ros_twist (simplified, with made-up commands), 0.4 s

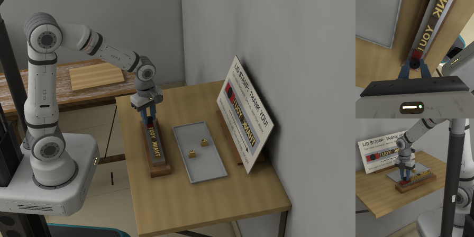R 377 204 78, 0 0 -100, -69 -72 0, 26. Camera 725 -1154 1242, -13 75 -64, 99 13 -5

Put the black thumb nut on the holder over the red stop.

twist: {linear: {x: 0.002, y: -0.001, z: 0.000}, angular: {x: 0.00, y: 0.00, z: -2.24}}
gripper: {position: 0.000}
